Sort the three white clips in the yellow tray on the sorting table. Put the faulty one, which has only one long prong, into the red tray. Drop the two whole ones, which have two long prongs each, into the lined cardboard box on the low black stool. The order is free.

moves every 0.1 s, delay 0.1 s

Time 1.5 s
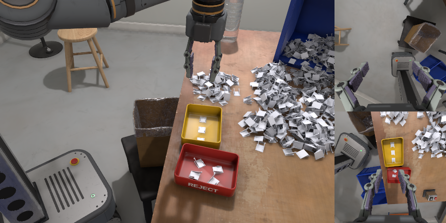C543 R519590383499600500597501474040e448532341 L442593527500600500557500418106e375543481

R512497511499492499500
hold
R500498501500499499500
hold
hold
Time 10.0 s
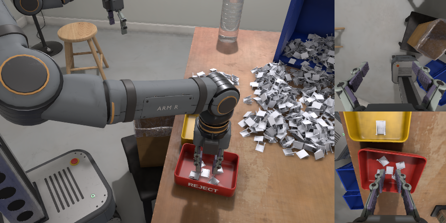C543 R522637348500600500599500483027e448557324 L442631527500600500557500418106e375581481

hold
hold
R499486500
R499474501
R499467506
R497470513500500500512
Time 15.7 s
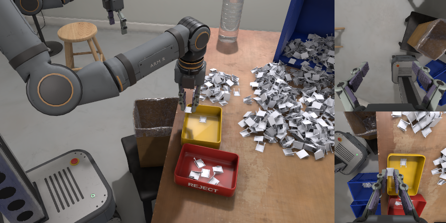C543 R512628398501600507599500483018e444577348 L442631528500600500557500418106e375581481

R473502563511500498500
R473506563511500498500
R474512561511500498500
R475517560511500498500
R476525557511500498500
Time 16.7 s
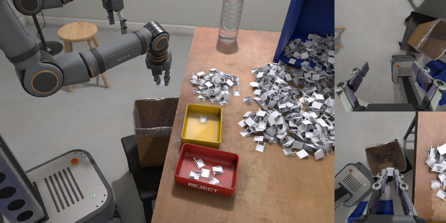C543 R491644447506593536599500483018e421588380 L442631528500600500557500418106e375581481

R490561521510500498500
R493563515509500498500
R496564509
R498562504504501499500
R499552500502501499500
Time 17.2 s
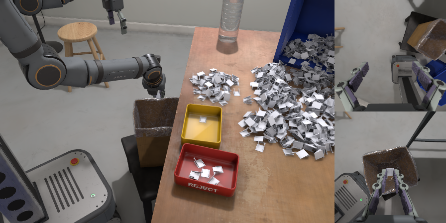C543 R487670457508587548599500484018e423587386 L442631528500600500557500418106e375581481

R500538497501501499522
R501522496
R500511496
R500504497
hold
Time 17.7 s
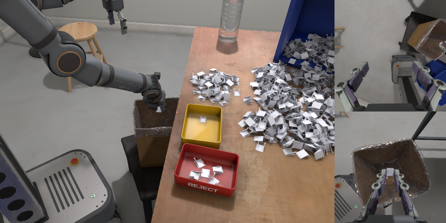C543 R487686458509586550599500483024e433583392 L442631528500600500557500418106e375581481

hold
hold
hold
hold
hold
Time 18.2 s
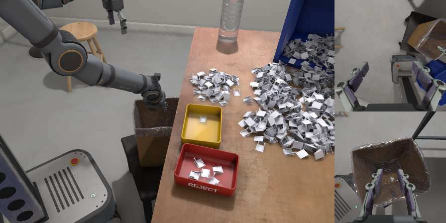C543 R487687457509586549598499483040e434583392 L442631528500600500557500418106e375581481

hold
hold
R500498499
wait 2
R499485500
R499471500
R499453498499500500500
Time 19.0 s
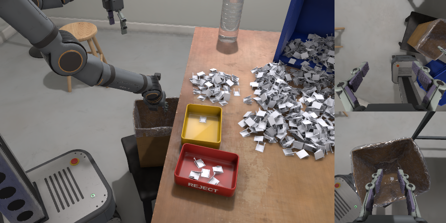C543 R487686457509586549598499483040e433583392 L442631528500600500557500418106e375581481

R500442496497500501500
R502436493494500501500
R505435491492500502500
R508436486491500502500
R511437481490500502500
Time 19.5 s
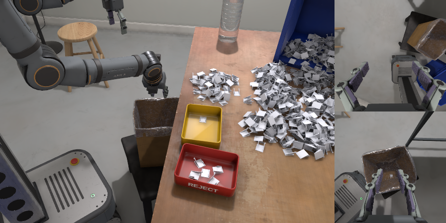C543 R488663456509589544598499483040e420588384 L442631528500600500557500418106e375581481

R514440475489500502500
R518444469488500503500
R522451463488500503500
R527457457487500503500
R530466452487500503500
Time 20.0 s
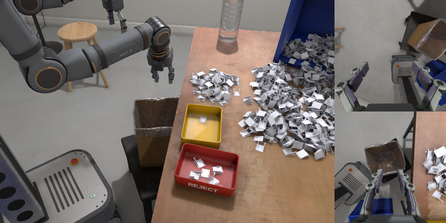C543 R493641447506595532598499483040e424587381 L442631528500600500557500418106e375581481

R533473448487500503500
R534483444487500503500
R535489443488500502500
R535495443489501502500
R535497443490501502500
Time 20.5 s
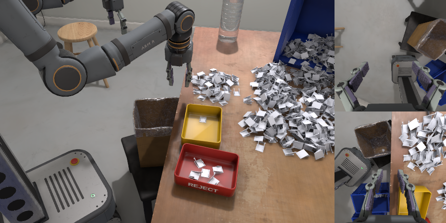C543 R508628424502599513598500483040e440583372 L442631528500600500557500418106e375581481

R533498445491500502500
R531498449493500501500
R525499459
R518498470
R509499483
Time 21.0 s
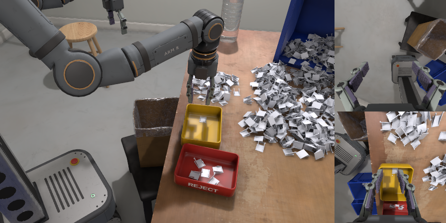C543 R522628403499600502598501482040e451576363 L442631527500600500557500418106e375581481

hold
R500499498
hold
hold
R498509500
R498520500499500500500
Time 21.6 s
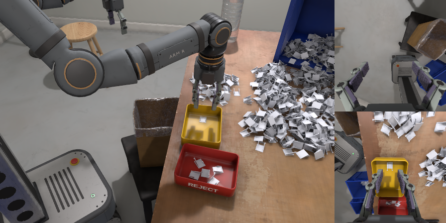C543 R525628397500600501598500482040e453575360 L442631527500600500557500418106e375581481

R498527501
R499527501
R498521501
R498515500
R498509500
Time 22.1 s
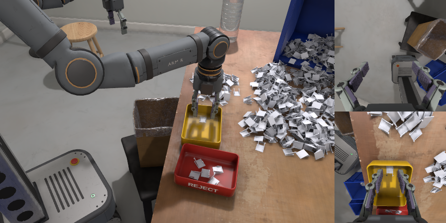C543 R525638398499600500598501482040e452576363 L442631527500600500557500418106e375581481

hold
hold
hold
R499499500500500499476
hold
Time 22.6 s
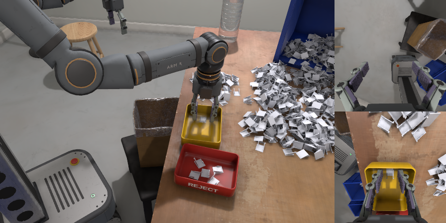C543 R525640398500600500598500482040e451576364 L442631527500600500557500418106e375581481

hold
hold
hold
hold
R499496499
R499486499
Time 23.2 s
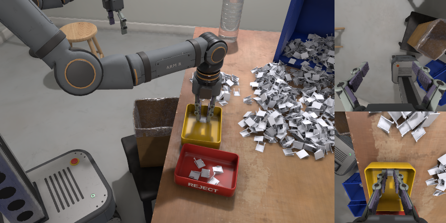C543 R525640398500600500598500482018e451576364 L442631527500600500557500418106e375581481

R499473500
R499465500
R498465500
R499475499
hold
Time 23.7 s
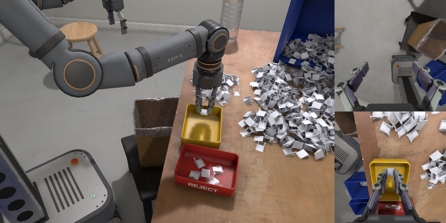C543 R525632398501600500598499482018e452575361 L442631527500600500557500418106e375581481

hold
hold
hold
R490499513501500500500
R481499527
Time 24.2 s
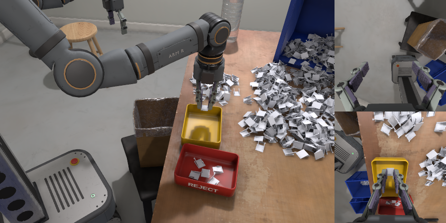C543 R525628397500600500598500482018e452575360 L442631527500600500557500418106e375581481

R470499545504500500500
R465498555506500499500
R461498560509500498500
R460500561511500498500
R460504560512500498500
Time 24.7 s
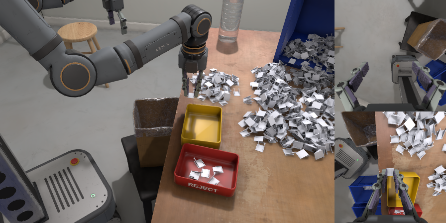C543 R514628415501600506598500482018e445580368 L442631528500600500557500418106e375581481

R461509560513500498500
R463517558513500498500
R465527555514500498500
R468538549514500498500
R472548542514500497500
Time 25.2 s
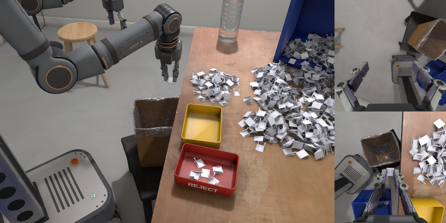C543 R498633440504597523598500482018e429586380 L442631528500600500557500418106e375581481

R477557534513500497500
R482562527513500497500
R487566519512500498500
R491568513511500498500
R494569508509500498500
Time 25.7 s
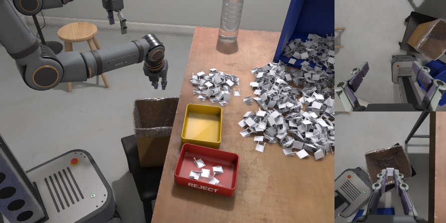C543 R489654454507592539598500482018e420588385 L442631528500600500557500418106e375581481

R497567504507500498500
R498557500
R500543497502500499522
R500525496500501499500
R501513496
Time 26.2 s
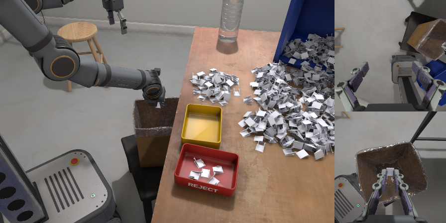C543 R487683458508586550599501483018e431584391 L442631528500600500557500418106e375581481

R500504497
hold
hold
hold
hold
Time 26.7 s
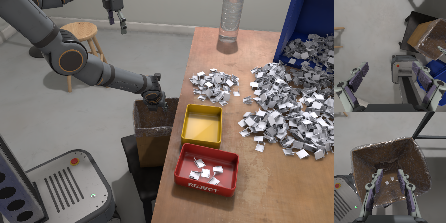C543 R487687457509587549598500482040e434582393 L442631528500600500557500418106e375581481

hold
R497489495500500500518
R494478489500500500540
R490464480500500500540
R488455475500500500540
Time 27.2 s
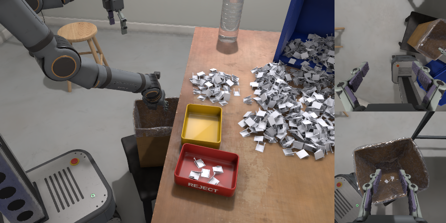C543 R486683455509587549598500482053e430585390 L442631528500600500557500418106e375581481

R487451473501500500540
R487451473501500500533
R489459477
R491468483
R494481490
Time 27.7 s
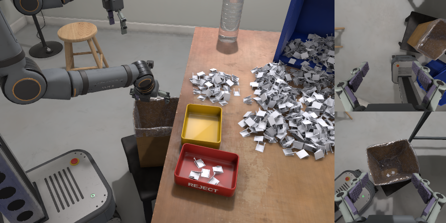C543 R482664445510587549598499482106e413589374 L442631528500600500557500418106e375581481

hold
hold
hold
hold
hold
